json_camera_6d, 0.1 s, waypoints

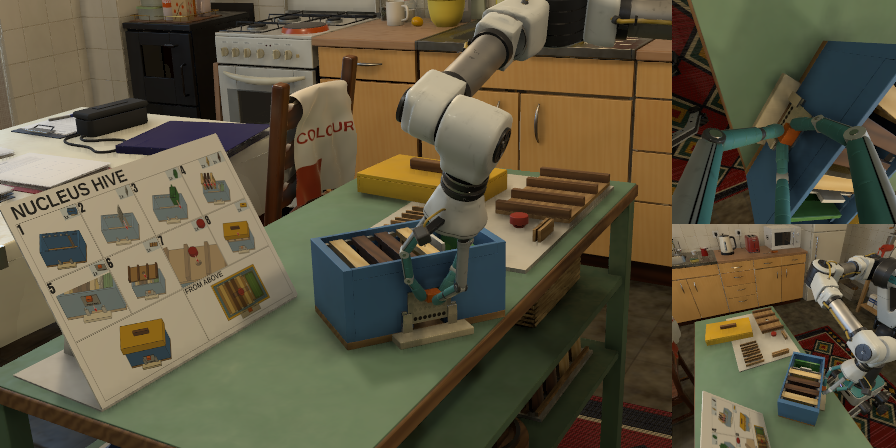R 144 102 1349, -10 74 67, -33 -66 67, 14, tips 0 -7 199, 15 6 201, -16 6 201. Base. Camera 631, -5 -94 -34
{"arm": {"position": [0.144, 0.102, 1.349], "rotation": [-0.937, 0.154, -0.315, -0.335, -0.660, 0.673], "gripper": 0.014, "thumb": [0.000, -0.007, 0.199], "index": [0.015, 0.006, 0.201], "middle": [-0.016, 0.006, 0.201]}, "base": [0.000, 0.000, 0.000]}

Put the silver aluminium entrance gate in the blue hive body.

{"arm": {"position": [0.143, 0.112, 1.353], "rotation": [-0.936, 0.154, -0.315, -0.335, -0.657, 0.675], "gripper": 0.000, "thumb": [0.000, -0.006, 0.199], "index": [-0.007, 0.002, 0.194], "middle": [0.008, 0.001, 0.193]}, "base": [0.000, 0.000, 0.000]}
